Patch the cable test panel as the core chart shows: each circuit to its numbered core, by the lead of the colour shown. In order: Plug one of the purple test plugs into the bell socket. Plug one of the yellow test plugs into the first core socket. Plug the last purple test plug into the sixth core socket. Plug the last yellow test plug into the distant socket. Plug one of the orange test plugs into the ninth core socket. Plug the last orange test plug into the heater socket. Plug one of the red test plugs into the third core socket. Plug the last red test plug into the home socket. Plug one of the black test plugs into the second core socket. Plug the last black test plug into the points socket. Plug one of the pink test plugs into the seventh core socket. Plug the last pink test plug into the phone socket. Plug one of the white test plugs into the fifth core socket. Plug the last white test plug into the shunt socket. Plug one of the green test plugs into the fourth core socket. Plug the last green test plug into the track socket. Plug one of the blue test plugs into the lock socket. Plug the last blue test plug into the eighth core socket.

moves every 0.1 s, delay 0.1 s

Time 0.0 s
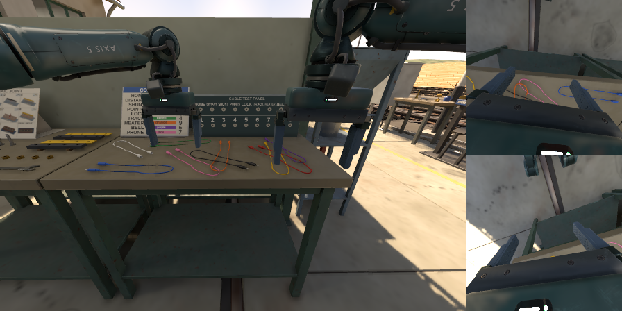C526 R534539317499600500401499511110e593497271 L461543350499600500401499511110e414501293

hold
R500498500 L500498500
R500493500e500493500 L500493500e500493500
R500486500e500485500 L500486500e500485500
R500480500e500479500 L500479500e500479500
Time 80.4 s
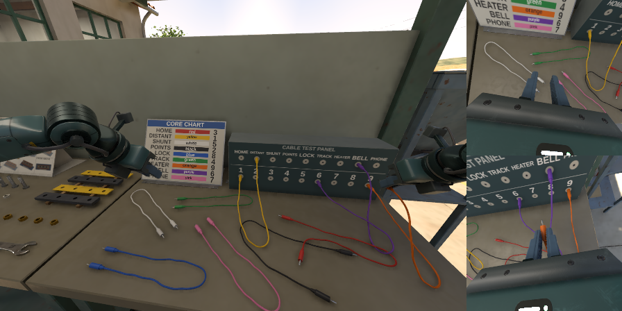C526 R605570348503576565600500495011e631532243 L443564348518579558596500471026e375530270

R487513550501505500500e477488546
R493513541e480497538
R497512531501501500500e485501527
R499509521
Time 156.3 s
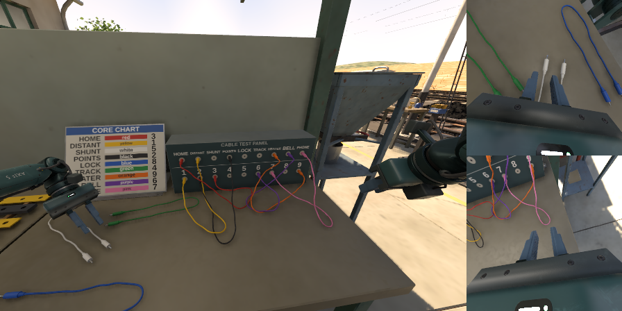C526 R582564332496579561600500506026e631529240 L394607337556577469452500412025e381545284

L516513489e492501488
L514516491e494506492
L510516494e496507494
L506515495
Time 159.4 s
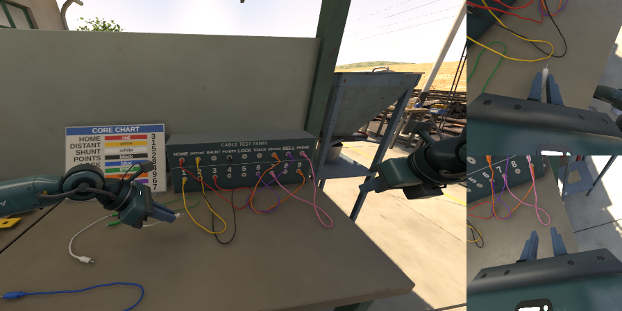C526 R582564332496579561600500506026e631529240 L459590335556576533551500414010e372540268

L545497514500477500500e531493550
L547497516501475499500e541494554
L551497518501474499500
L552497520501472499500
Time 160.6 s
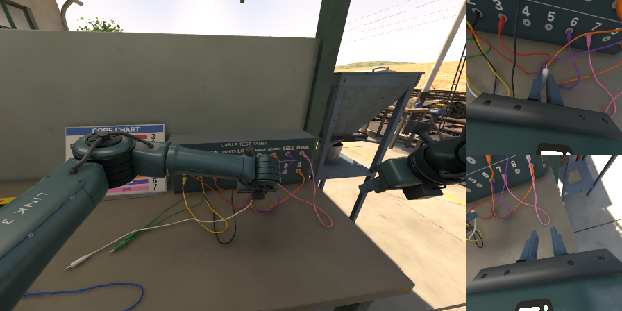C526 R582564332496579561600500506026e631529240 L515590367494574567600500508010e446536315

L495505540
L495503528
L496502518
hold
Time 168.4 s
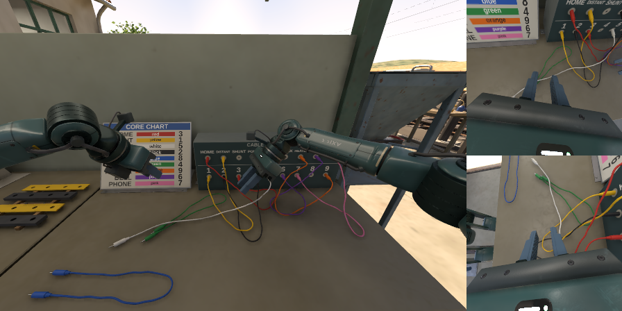C526 R504579352437576488481500598026e587540296 L443564348517579559596501471025e377537275

L500499500 B495527552
B497522541
B498513526
B499506512
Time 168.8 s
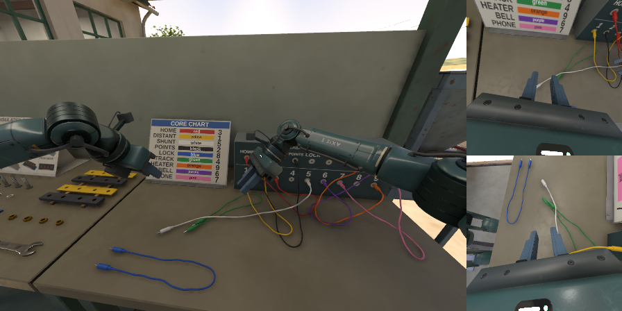C526 R504579352437577488481500598026e585540297 L443564348518579559596500471025e376537274

B500506512
B502512524
R497500500 B503521541
B503528553
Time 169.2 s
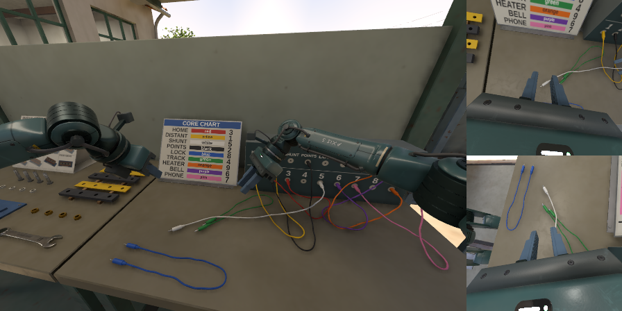C526 R504579352437576488481500598026e585540296 L443564348517579559596501471025e376537274

B502531557
B502531557
B502528551
B502521540
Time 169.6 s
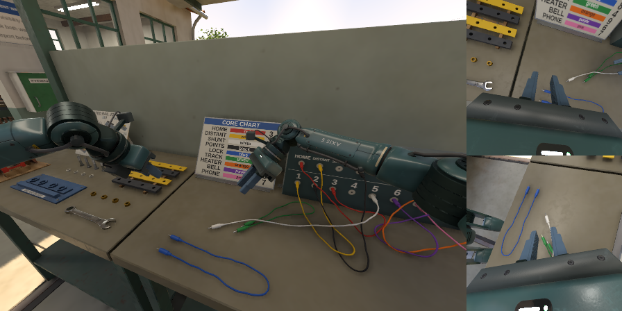C526 R504579352437577488481500598026e586540296 L443564348518579559596501471025e377537275

B501512524
hold
hold
hold
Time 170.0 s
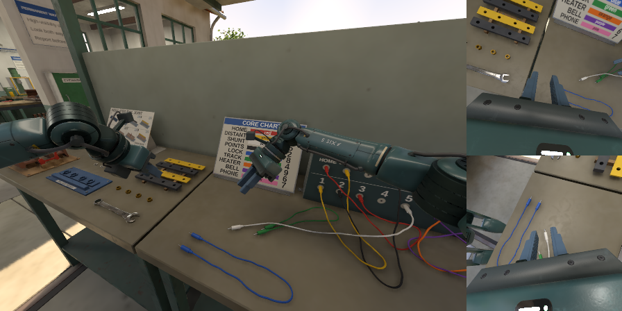C526 R504579352437577488481500598026e583540298 L443564348518579559596500471025e374537273

hold
hold
hold
hold
R505512500500499500500
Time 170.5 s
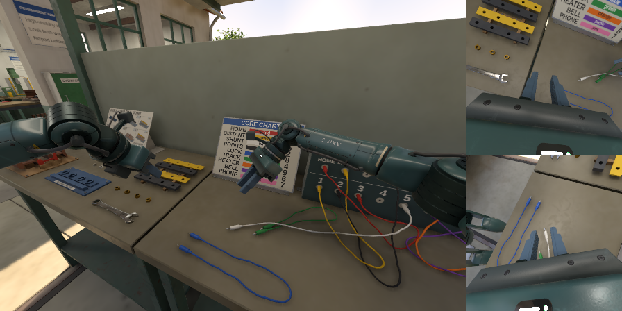C526 R504579352437577488481500598026e583540298 L443564348517579559596501471025e374537273

R511526500500498500500
R516539499500498500500
R516545499500498500500
R510544498500498500500
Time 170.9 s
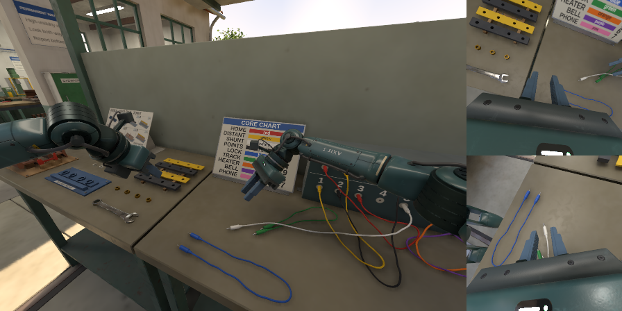C526 R508588352437576487479500598026e586545297 L443564348517579559596501471025e374537273

R502536498
R496526498
R495517499
R497507500
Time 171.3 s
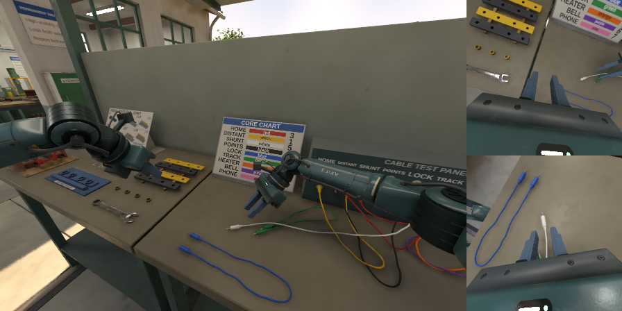C526 R510603351437576486478500597026e586553297 L443564348517579559596501471025e374537273

hold
R500500500
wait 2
R494503498
R488508496
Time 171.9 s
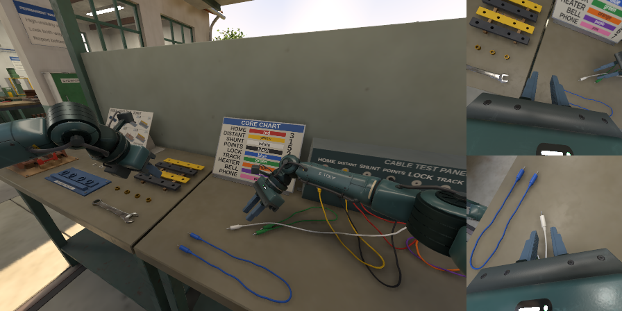C526 R509605351437576486478500597026e586554297 L443564348517579559596501471025e374537273

R483512494
R482514494
R485515495
R490516496
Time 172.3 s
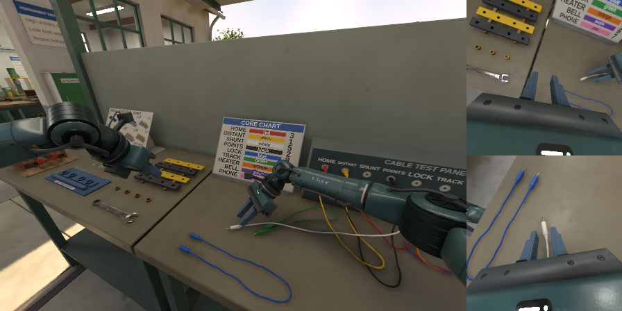C526 R503610349437576486478500597026e583556298 L443564348517579559596501471025e374537273

R494515498
R497512499
hold
R500502500500499499500
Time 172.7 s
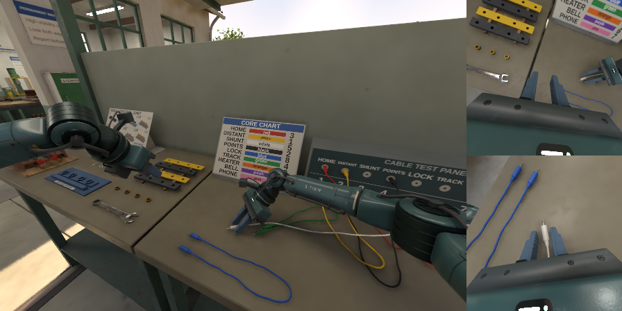C526 R500616348437576486478500597026e581559298 L443564348517579559596501471025e374537273

hold
R500502500500500500475
hold
hold
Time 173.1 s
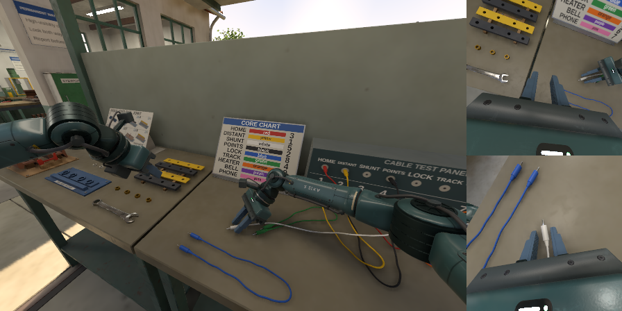C526 R500616348437577485477500597025e581559298 L443564348517579559596501471025e374537273

hold
hold
hold
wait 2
R500490498e501491501
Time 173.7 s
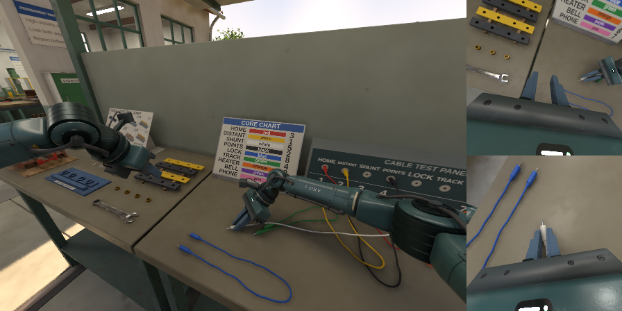C526 R500616348437576486478499597011e581559298 L443564348517579559596501471025e374537273

R501477497499502499500e507483500
R507460496500512499500e524471494
R515453490500522499500e541463484 Le500497499
R524454485501529500500e552456473
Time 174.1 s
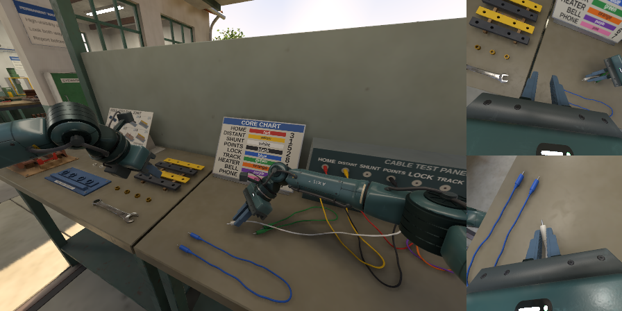C526 R501607347437577490484501599011e585553297 L443564348518579559596501471025e375537273

R532463481500533500500e550455466
R539471479500536500500
R546479477500537500500
R550485476499536500500
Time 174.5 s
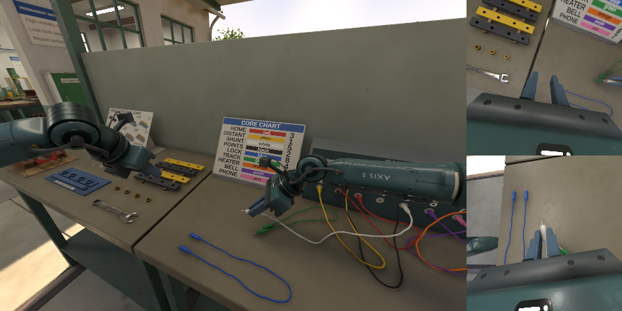C526 R514591340440577520530499595011e606534284 L443564348518579559596501471025e374536272

R552489476499536501500
R553491478500536500500
R555491480500536500500
R558490484499537499500e526513459
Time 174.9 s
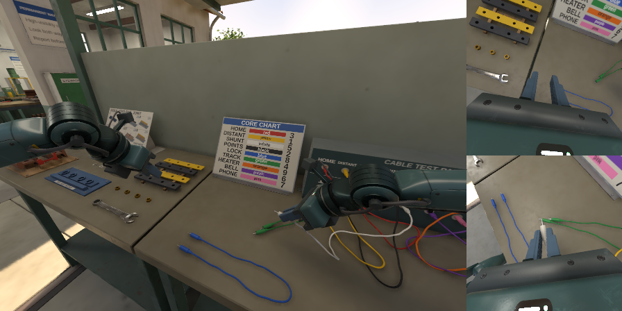C526 R535585330456576547573500568011e619522264 L443564348518579559596501471025e374536273

R560491487499537499500e522517463
R561491490499537499500e515514469
R562490492499537499500e511508472
R563489496499537499500e507506479
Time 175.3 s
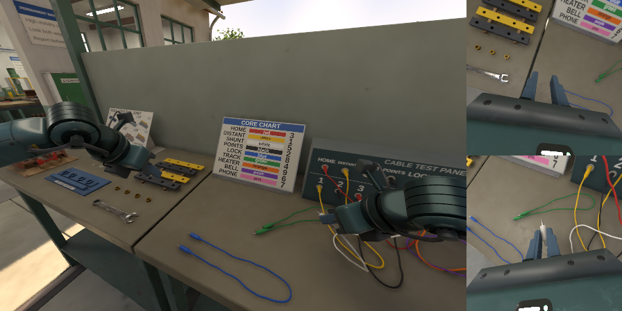C526 R559581324485577562597500523011e629528247 L443564348518579559596501471025e374536272

R565489501499536499500e504504485
R563489513499532499500
R559489525499525498500
R547491540499515498500
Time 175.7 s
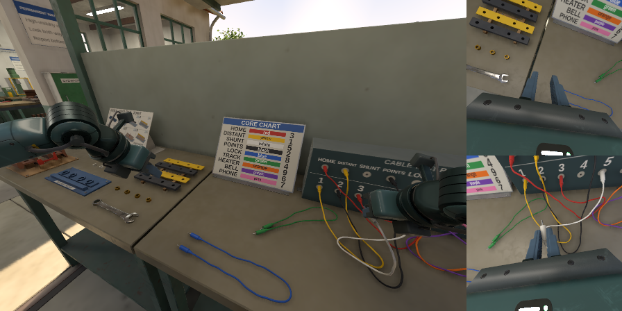C526 R585576326516577562597501475011e631530240 L443564348518579559596501471025e374536273

R535495550499506499500
R526501550e489489527
R520505543
R514506532
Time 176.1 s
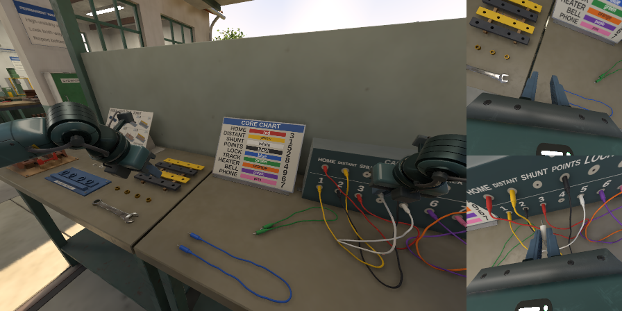C526 R601574344525577559592500462011e628527248 L443564348517579559596501471025e374536272

R509506522
R504504511
hold
R500500501
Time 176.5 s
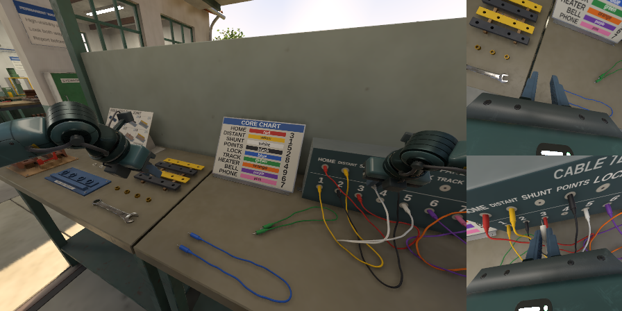C526 R605576354525577559592499462011e625526255 L443564348517579559596501471025e374536272

hold
hold
hold
R503500506
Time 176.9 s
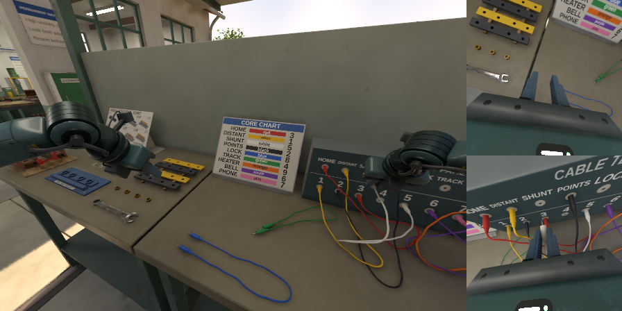C526 R605576354525577559593499462011e625526255 L443564348517579559596501471025e374536273

R507501511
R508501514
R507500513
R505500511
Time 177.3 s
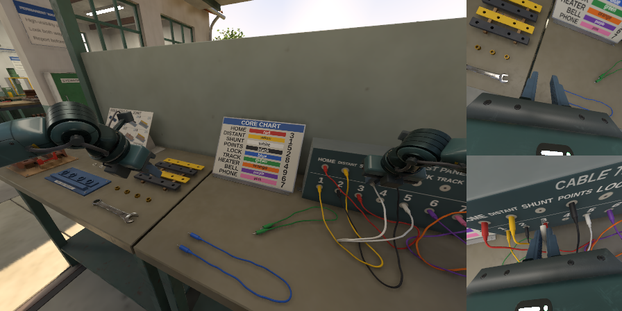C526 R608576359525577559593499462011e624526257 L443564348517579559596501471025e374536273

R504500509
R503500507
R503500505
R502499504
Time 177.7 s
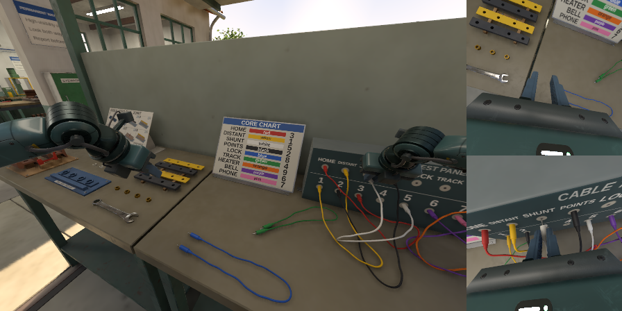C526 R609576362525577559593499462011e623526260 L443564348517579559596501471025e374536273

R502499504
R501500503
hold
hold
R502500505
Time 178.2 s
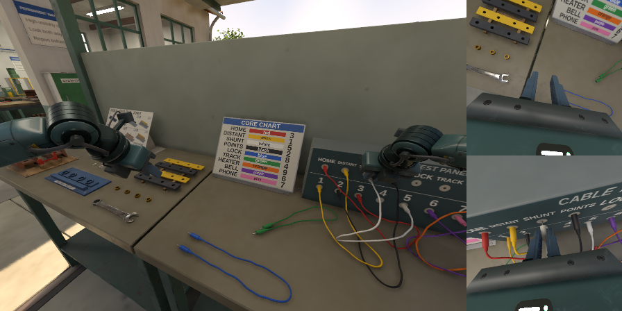C526 R610576363525577558593499462011e622526261 L443564348518579559596501471025e374536273

R503500508
R504500509501500500500
R504500509
R505500511
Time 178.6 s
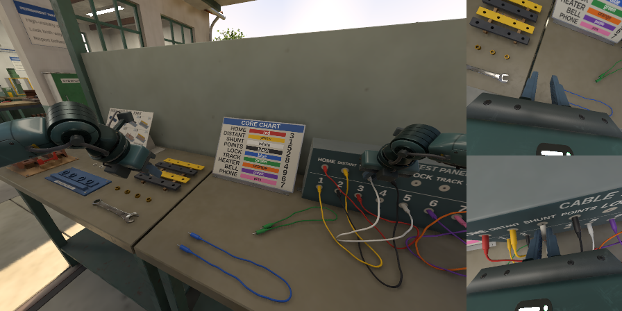C526 R610576365524578558592499462011e622526263 L443564348518579559596501471025e375536273

R506501512
Re497497504
hold
hold
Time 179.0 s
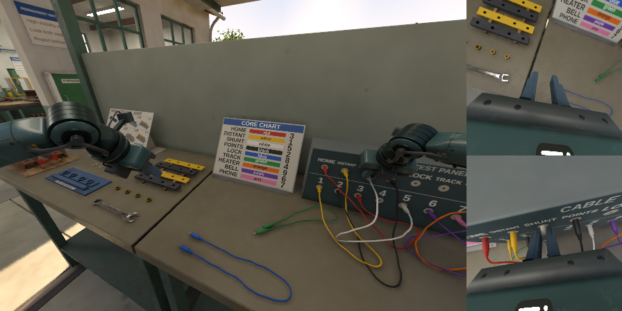C526 R611576366524578557592499462011e621526264 L443564348518579559596501471025e375536273

hold
R503501506
R502501504
R501501501
R500500500501500500515
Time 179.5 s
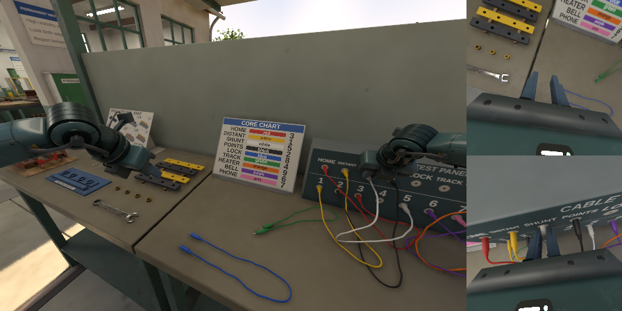C526 R611576366525578558592499462011e621525263 L443564348518579559596501471025e374536273

R500500499
hold
hold
R499499498
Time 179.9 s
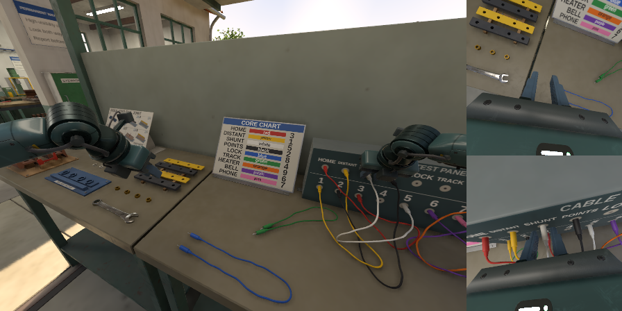C526 R611576365525577559592500462026e621526262 L443564348517579559596501471025e374536273

R495491490
R490482480501499500500
R479477471501492500500
R469480469500484500500
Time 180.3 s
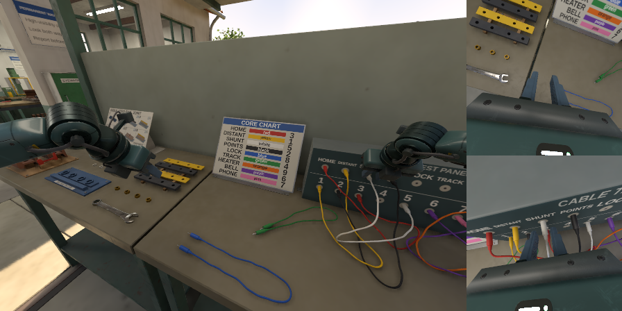C526 R608572361524577559593500462026e623525259 L443564348518579559596501471025e374536272

R464492480499475500500
R462505492499468500481
R461512499499464500500e504508496
R462512500500465500500e501505501
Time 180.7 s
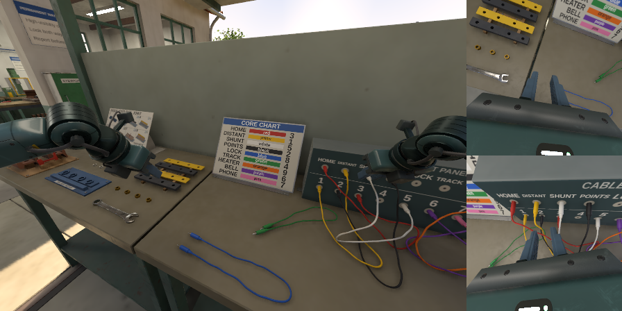C526 R595568352504577564600499494020e627527251 L443564348518579559596501471025e374536273

R462509501500465500500
R463508500500465500500
R463507500500464500500
R463508500500464500500
